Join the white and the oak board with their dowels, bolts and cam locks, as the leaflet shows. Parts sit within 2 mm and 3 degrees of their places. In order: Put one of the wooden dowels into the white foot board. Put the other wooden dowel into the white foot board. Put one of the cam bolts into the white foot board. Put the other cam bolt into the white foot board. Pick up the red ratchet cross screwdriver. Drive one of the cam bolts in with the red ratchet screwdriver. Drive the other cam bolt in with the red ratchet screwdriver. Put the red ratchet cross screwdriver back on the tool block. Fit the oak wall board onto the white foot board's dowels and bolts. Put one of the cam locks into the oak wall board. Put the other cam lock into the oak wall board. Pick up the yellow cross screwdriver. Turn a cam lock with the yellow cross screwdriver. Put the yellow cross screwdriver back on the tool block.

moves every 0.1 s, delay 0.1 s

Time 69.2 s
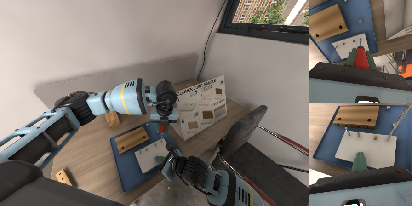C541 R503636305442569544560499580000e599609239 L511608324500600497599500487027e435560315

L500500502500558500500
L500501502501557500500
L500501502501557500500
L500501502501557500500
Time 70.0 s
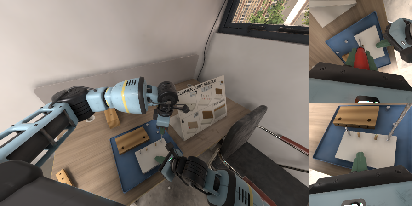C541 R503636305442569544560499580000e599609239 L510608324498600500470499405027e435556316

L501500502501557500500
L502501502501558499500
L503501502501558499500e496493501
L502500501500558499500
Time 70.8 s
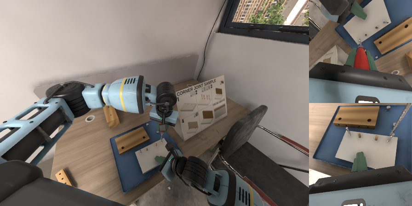C541 R503636304442569544560499580000e599609239 L510608325500600503411499546027e433551316

L502501498499553500500
L501501498498533499500
L501501498498512499500
L501500498
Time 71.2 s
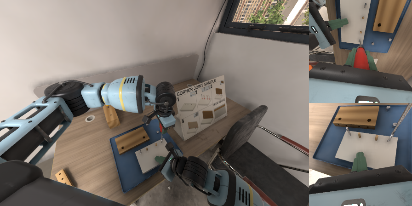C541 R503636304442569544560499580000e599609238 L511608325502600503463498593027e433550316

hold
L501500498498496500500
L500500498498476499500
L500500498498454499500
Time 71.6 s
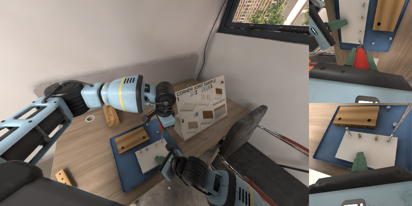C541 R503636304442569544560499580000e599609238 L511608325502600503463498593027e433550316

L500501499499443499500
L501501499499441498500
L501500499499442498500e501501500
L501500499499443498500
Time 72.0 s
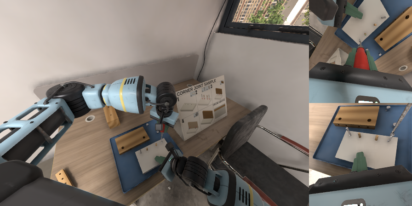C541 R503636304442569544560499580000e599609239 L511608325500600503408499540027e433552316

L501500500500443498500
L501500500500443498500
L501500501501443498500
L501500501501442498500
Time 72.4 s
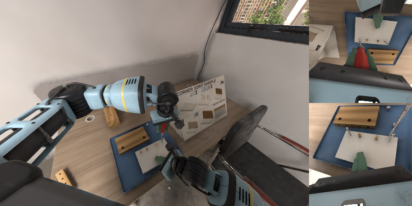C541 R503636304442569544560499580000e599609239 L510608324498600502410499456027e434553316

L500500501501442499500
L500501502501443499500
L500501502502443499500
L499500502502443500500
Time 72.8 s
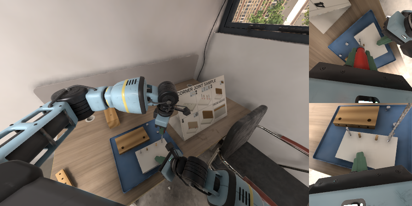C541 R503636304442569544560499580000e599609239 L511608324498600499476499403027e435555316

L499500502501443500500
L499501502501443501500
L498501502501443501500e500502499
L498501501501443501500
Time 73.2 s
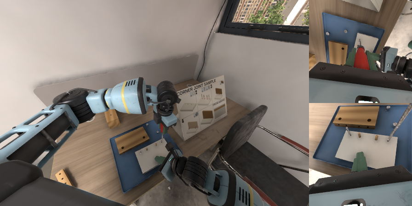C541 R503636304442569544560499580000e599609239 L511608324499600498559499419027e435558315

L498501501501442501500
L499501500500443501500
L499500500499443501500
L499500500499443501500
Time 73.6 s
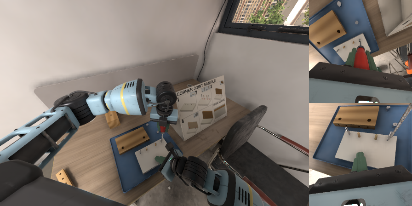C541 R503636305442569544560499580000e599609239 L511608324501600499600499494027e434561315

L499500499499442500500
L499501499499443500500
L499501499498443500500
L499501499498447500500e502503500
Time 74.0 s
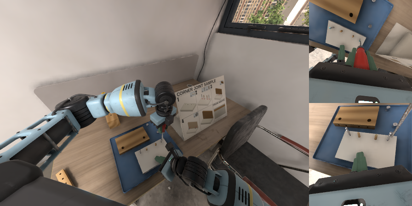C541 R503636305442569544560499580000e599609239 L511608325503600501569498572027e434564314

L499500500499468501500
L500500501500489501500
hold
hold
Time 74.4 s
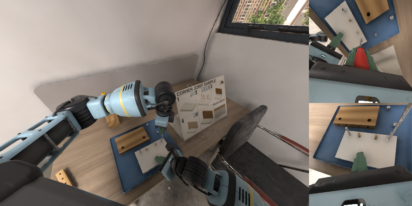C541 R503636304442569544560499580000e599609239 L511608324502600499525500597027e434565314

L499500501500524500500
L499500501500549500500
L500500501501557501500
L500500501501557501500
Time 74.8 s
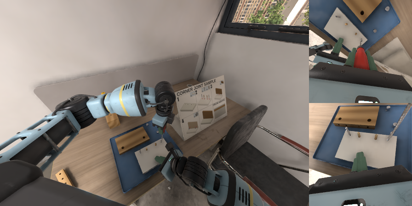C541 R503636304442569544560499580000e599609239 L511608324502600498558500582027e434564314

L500500501500557500500
L500500501500557500500
L500500501500557500500
L500500501501558500500
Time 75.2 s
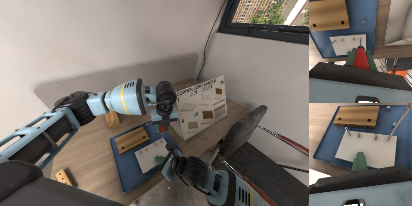C541 R503636304442569544560499580000e599609239 L511608324500600497600500509027e434561315

L500500501501557500500
L499500501501557501500
L499501502500557501500
L500501502500556501500
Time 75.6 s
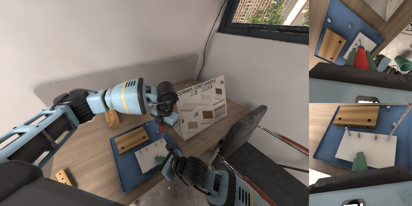C541 R503636304442569544560499580000e599609239 L511608324499600499570500429027e435558315

L500500502501557501500
L500500502501558501500
L500500502501557500500
L500500502501556500500
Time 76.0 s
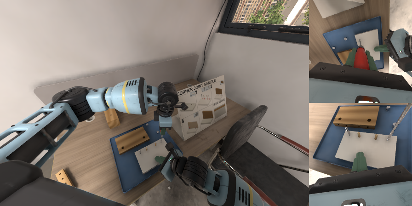C541 R503636304442569544560499580000e599609239 L510608324497600500491500400027e435556316

L501500502501558500500
L502500502501558500500
L502500502501558500500
L502500502500557499500
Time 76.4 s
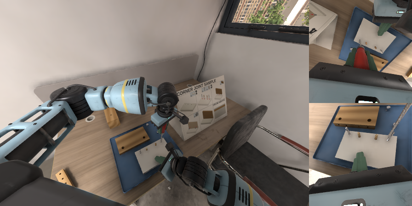C541 R503636304442569544560499580000e599609239 L510608324498600502418499443027e435554316

L503500502500557499500
L503500501500557499500
L502500500500557499500
L502500499499558499500
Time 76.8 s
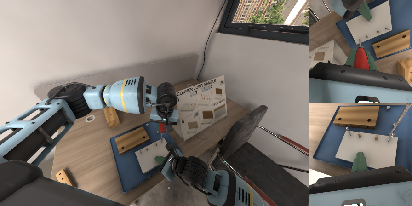C541 R503636304442569544560499580000e599609239 L510608325499600503403498525027e434552316

L502501499499557500500e498495500
L502501498498553500500
L501500498498533500500
L500500498498512500500
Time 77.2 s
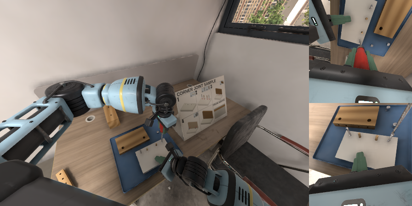C541 R504636305442569544560499580000e599609239 L511609325502600503455498589027e433551316

hold
L501501498498500499500
hold
hold
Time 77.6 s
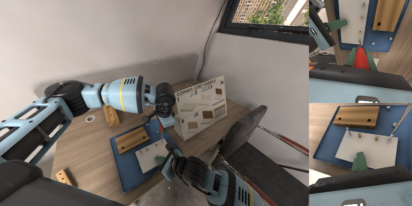C541 R503636305442569544560499580000e599609238 L511609325502600503465498594027e433550316

L500500498498476500500
L500500498498451499500
L500500498499443499500
L500500499499442499500
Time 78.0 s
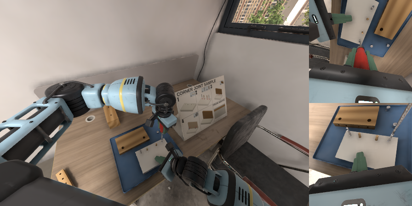C541 R503636305442569544560499580000e599609239 L511609325502600503434499575027e433551316

L501500499499442498500
L501501500499442498500
L501501500500443498500
L501500500500443498500e501501500
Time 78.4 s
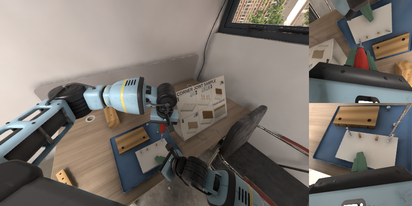C541 R504636305442569544560499580000e599609239 L511609325499600503400499498027e434553316

L500500501500442498500
L500500502501443498500
L500500501501443499500
L500500501501443499500
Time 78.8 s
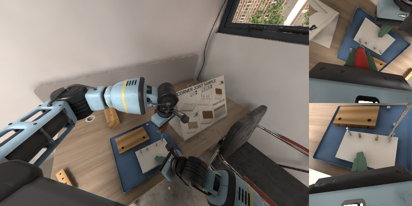C541 R503636305442569544560499580000e599609239 L510609324498600501438499422027e434554316

L500500502502443500500
L499500502502443500500
L499501502502443500500
L498501502501443500500
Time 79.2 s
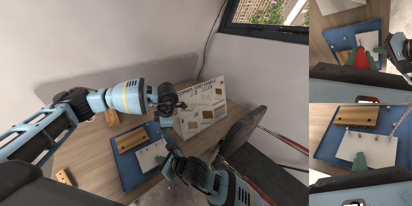C541 R503636305442569544560499580000e599609239 L511609324499600499519499402027e435557316

L498501502501443501500
L498501501500442501500
L499501501500443501500e501502500
L499500500500443501500
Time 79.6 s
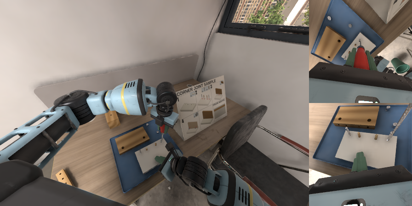C541 R503636305442569544560499580000e599609239 L511609324500600498588499452027e434560315

L499500500500442501500
L499500500499443501500
L500501501500442500500
L501500501500443500500
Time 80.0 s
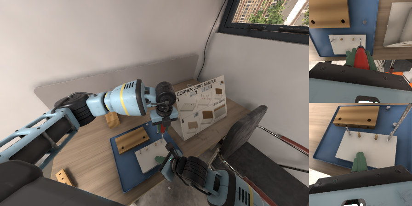C541 R503636304442569544560499580000e599609239 L511609324501600498593500537027e434562315

L501500501500443499500
L500500502501447499500
L499501501501467500500
L500501501500493501500
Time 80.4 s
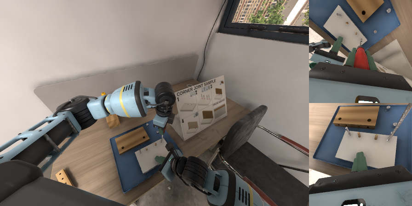C541 R503636304442569544560499580000e599609239 L511609324503600499534500594027e434566314

L500500501500523501500
L500500501501546501500
L499500501501556501500
L499500501500558501500
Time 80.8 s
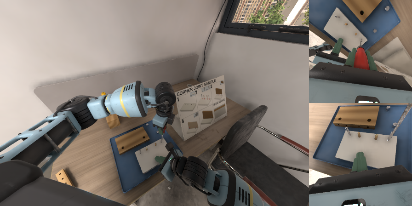C541 R503636305442569544560499580000e599609239 L511609324502600499558500582027e434565314

L500500501500558501500
L500501501500559500500
L500500501500559500500
L499500501500558500500
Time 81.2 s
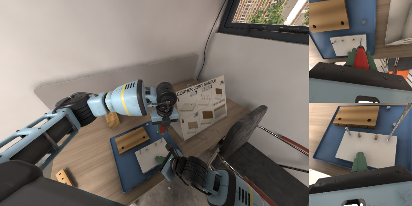C541 R503636305442569544560499580000e599609239 L511609324500600498600500507027e435561315

L500500501501558500500
L500500501501558500500
L500500502500557501500
L500501502500558501500
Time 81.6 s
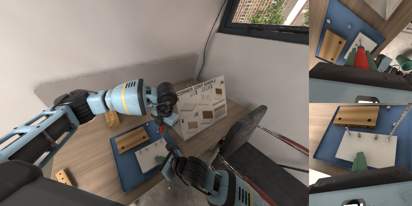C541 R503636305442569544560499580000e599609239 L510609324499600499568500427027e435559315

L500501502501558500500
L500500502501554500500
L500500502501534500500
L501500502501512500500
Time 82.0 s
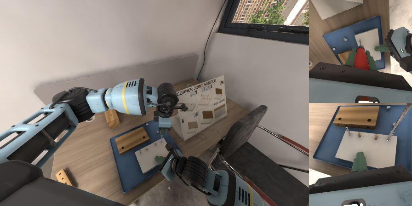C541 R503636305442569544560499580000e599609239 L510609324498600500489500401027e435556316

hold
hold
L500500502501507499500
L500500502501515499500
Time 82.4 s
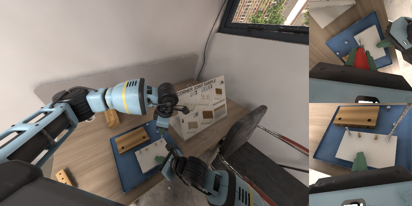C541 R503636305442569544560499580000e599609239 L510609324497600500478500402027e435556316

L501500502501518500500
L501500502501519500500
L501500502501519500500e499494501
L501500502501519499500
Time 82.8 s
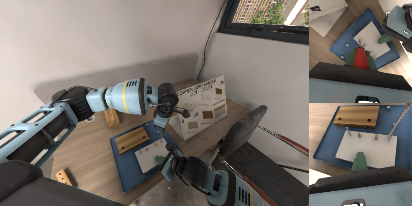C541 R503636305442569544560499580000e599609239 L510609324497600500454499411027e435555316

L501500501501519499500
L502500501501519499500
L502500502501519499500
L502500502501518499500
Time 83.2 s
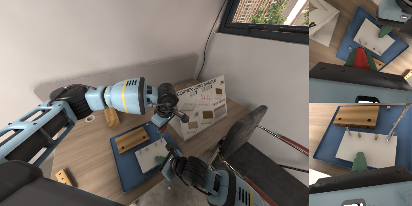C541 R503636304442569544560499580000e599609239 L510609324497600501430499429027e435554316

L502500501501518499500
L502500501501519498500
L502500501501519498500
L502500501500519499500
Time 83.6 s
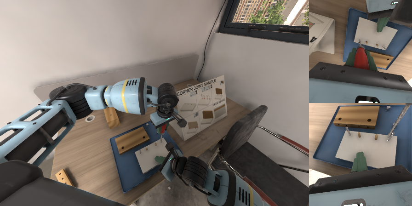C541 R503636304442569544560499580000e599609239 L510609324498600502413499451027e434553316

L503500501500519499500
L503500501500519498500
L502500501501519498500
L501500501500519499500
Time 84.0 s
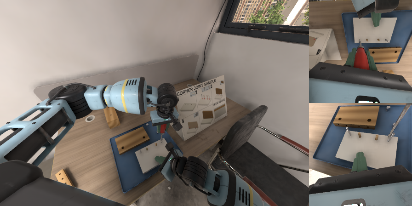C541 R503636304442569544560499580000e599609239 L510609324498600502402499479027e434553316

L502500501500518499500
L502500500500519499500
L502500500500519499500
L502501500500519499500
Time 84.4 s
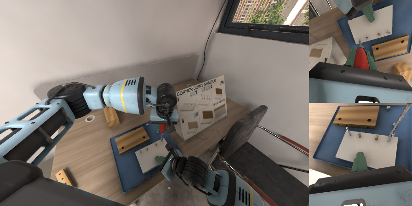C541 R503636304442569544560499580000e599609239 L510609325499600503400499508027e434552316

L502501500499519499500
L501500500499519499500
L501500500499519499500
L501500499499518499500
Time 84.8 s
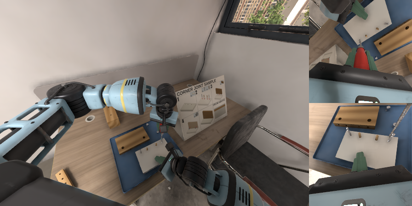C541 R503636304442569544560499580000e599609238 L510609325500600503407499536027e433552316

L501500499499513499500
L502500499499508499500
L502500499499506499500
L501500499499506499500
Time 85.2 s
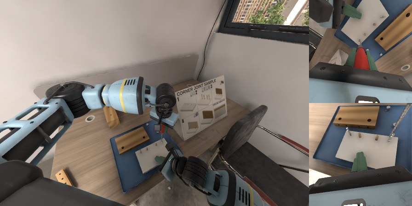C541 R503636304442569544560499580000e599609238 L510609325500600503416499554027e433551316

L501500499499506499500
L501500499499507499500
L501500499499512499500
L501501499499516499500
